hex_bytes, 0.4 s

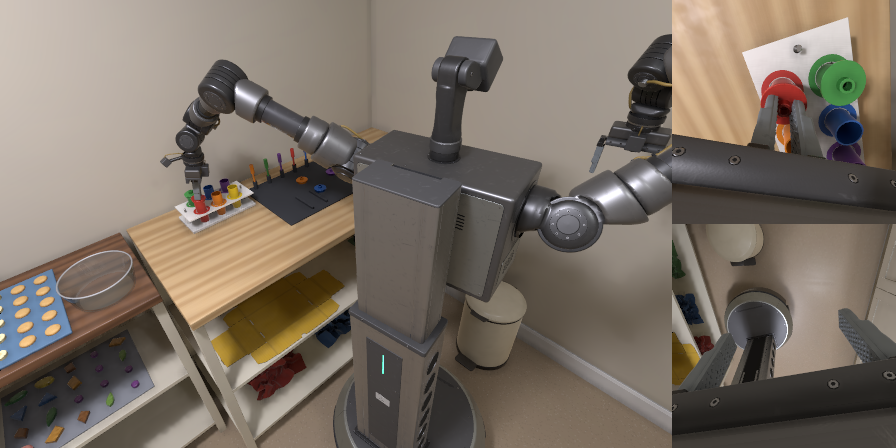R 686 482 811, 0 100 0, 78 0 -63, 110. L -524 629 1078, -17 98 -3, -20 0 98, 15. Base. Camera 754, -4 59 81, 100 7 0

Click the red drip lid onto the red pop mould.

80080080080080080000081A8028318055F2800EB9800800800
